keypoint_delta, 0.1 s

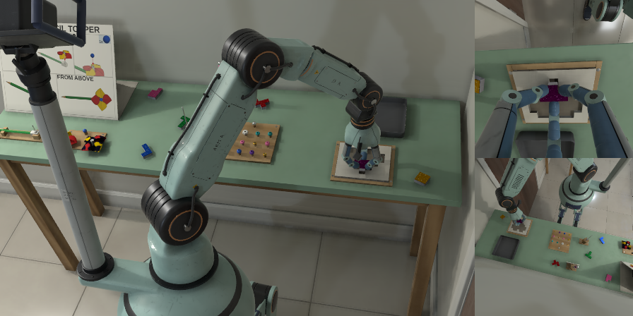R 195 1200 1060, 3 100 -2, -69 4 72, 21, tips 0 -18 147, 15 9 146, -17 10 146. Base. Camera 1239, -9 73 68, 99 12 0

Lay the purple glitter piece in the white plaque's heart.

R500507500497500503503500497t500501500i500501500m501499500 B500500500
